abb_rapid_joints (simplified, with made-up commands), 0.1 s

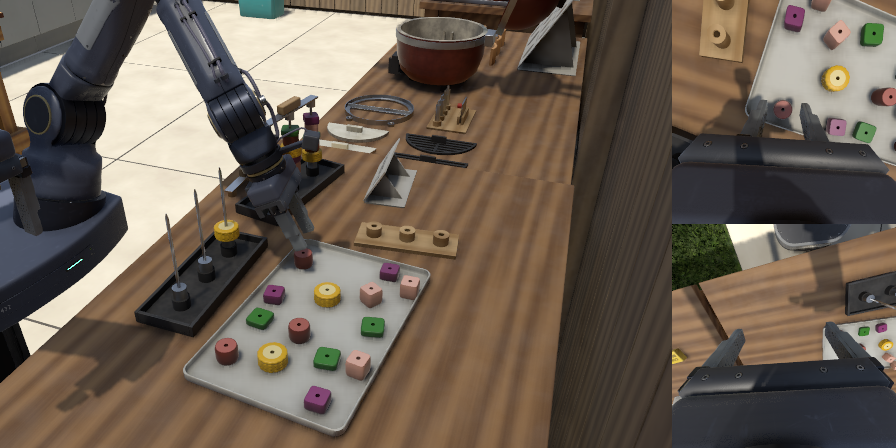R joints -10 12 7 90 -21 85 19, 422 -201 252, 0 0 -100, 0 100 0, 110. L joints 0 31 5 103 -58 37 -117, 549 226 66, 40 13 -91, 31 -95 0, 44. Torso joints 458. Base. Camera 1011 -494 627, -41 74 -54, 88 48 0
T_ROB_R: MoveAbsJ [-9.7,11.5,6.8,89.9,-20.6,85.0,19.5], v10, fine, tool0;
T_ROB_R: g_MoveTo 110.0;
T_ROB_L: MoveAbsJ [-0.3,31.0,5.5,102.8,-57.8,36.5,-116.5], v10, fine, tool0;
T_ROB_L: g_MoveTo 44.0;
Set_torso [457.9];
Set_base [0.0,0.0,0.0];

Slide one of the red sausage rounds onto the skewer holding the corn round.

T_ROB_R: MoveAbsJ [-9.7,11.6,6.8,89.8,-20.6,85.0,19.4], v10, fine, tool0;
T_ROB_L: MoveAbsJ [-0.6,32.5,4.3,103.3,-59.6,34.8,-114.5], v60, fine, tool0;
Set_base [-0.1,0.0,0.0];
